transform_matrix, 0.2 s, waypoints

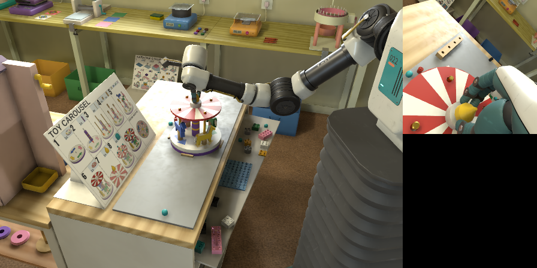R 468 -478 1007, 0 0 -100, -26 -96 0, 22, tips 16 27 124, 25 63 126, 6 65 125, -10 43 56, -22 42 51. Base. Camera 601 655 1652, -11 -81 -58, -99 13 0
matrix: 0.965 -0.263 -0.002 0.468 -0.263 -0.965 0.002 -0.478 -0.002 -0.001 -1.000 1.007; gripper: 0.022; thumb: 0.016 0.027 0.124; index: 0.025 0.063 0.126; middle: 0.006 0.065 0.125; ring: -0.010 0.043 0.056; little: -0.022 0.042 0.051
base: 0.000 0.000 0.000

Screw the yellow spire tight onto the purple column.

matrix: 0.967 -0.255 -0.001 0.467 -0.255 -0.967 0.003 -0.479 -0.002 -0.002 -1.000 1.007; gripper: 0.028; thumb: 0.016 0.023 0.124; index: 0.025 0.067 0.126; middle: 0.006 0.069 0.125; ring: -0.010 0.043 0.055; little: -0.021 0.042 0.051
